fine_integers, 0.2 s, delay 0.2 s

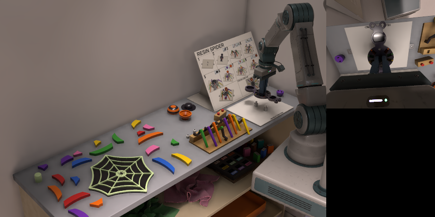R 427 -345 108, 0 0 -100, 17 99 0, 9. Base. Camera -400 1453 1108, 54 -68 -50, -78 -62 0
42679,-34526,10789,2625,31270,70,889,0,0,0

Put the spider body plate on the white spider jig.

42735,-34783,7323,2622,31246,4,0,-1,-1,1
